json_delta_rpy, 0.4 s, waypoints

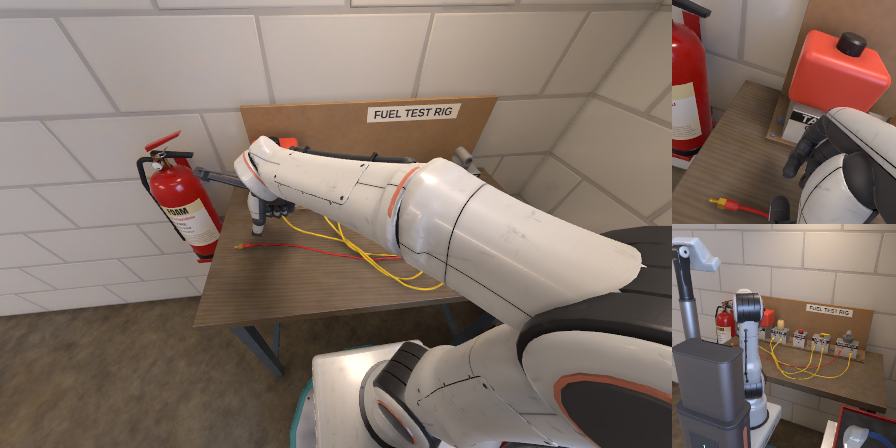R 479 289 940, -5 31 -95, 98 -16 -10, 13, tips 25 43 154, 25 91 157, 9 62 105, -14 57 93, -31 55 85. Base. Camera 19 146 1408, 68 -9 -73, -14 -99 0

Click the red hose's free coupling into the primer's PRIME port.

{"arm": {"position": {"x": -4.6, "y": 22.8, "z": -29.5}, "rotation": {"roll": 0.2, "pitch": -0.8, "yaw": 7.8}, "thumb": {"thumb_x": 0.0, "thumb_y": -0.7, "thumb_z": 0.2}, "index": {"index_x": 0.1, "index_y": -0.7, "index_z": -0.4}, "middle": {"middle_x": -0.6, "middle_y": 0.0, "middle_z": -0.6}, "ring": {"ring_x": 0.0, "ring_y": 0.1, "ring_z": 0.0}, "little": {"little_x": 0.6, "little_y": 0.7, "little_z": -0.8}}, "base": {"forward": 0.2, "left": 0.0, "turn_left": 0.0}}
